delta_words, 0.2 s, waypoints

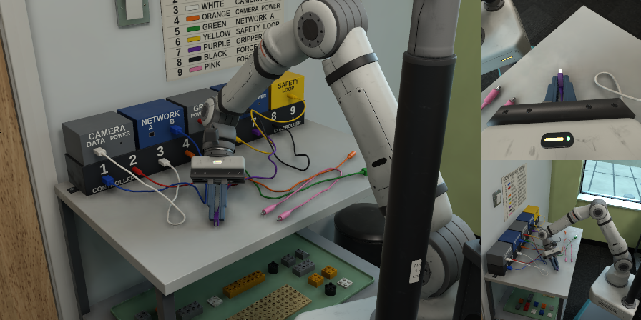R -59 558 953, -3 73 -68, -100 0 5, 9. Camera 574, -1 42 91, 100 2 0

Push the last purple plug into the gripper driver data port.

R up 7 tipaway 0 close 9
